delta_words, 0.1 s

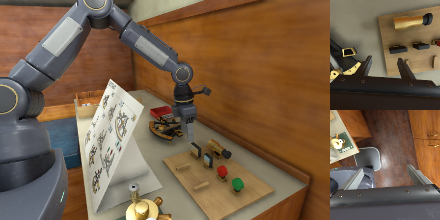R -58 11 -41, 0 100 0, 19 0 -98, 110. L 72 315 605, 9 100 2, 21 0 -98, 64. Base. Camera 406, -1 34 94, 100 3 0

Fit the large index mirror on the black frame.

R right 0 L right 19 down 6 near 25 ccw 10 tipright 1 B500500500
